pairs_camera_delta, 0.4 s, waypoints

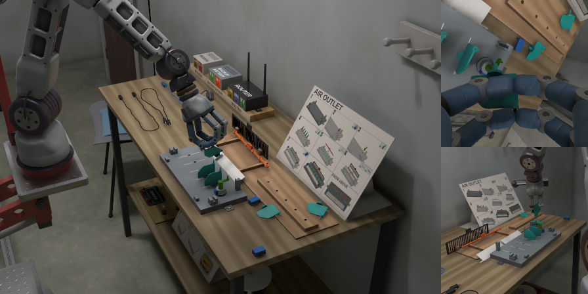R -15 -8 1563, 47 87 14, 71 -28 -64, 0, tips 18 -7 130, 18 6 130, -18 7 131, -18 -7 131. Base. Camera 980, -1 -85 -52

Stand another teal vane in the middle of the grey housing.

position x=-11 y=-15 z=+46 rotation rx=-20.5 ry=-24.2 rz=+6.1 thumb thumb_x=+0 thumb_y=+1 thumb_z=+0 index index_x=+0 index_y=-2 index_z=-1 middle middle_x=+0 middle_y=-2 middle_z=-1 ring ring_x=+0 ring_y=+2 ring_z=-1 | base forward=+0 left=+0 turn_left=+0.0
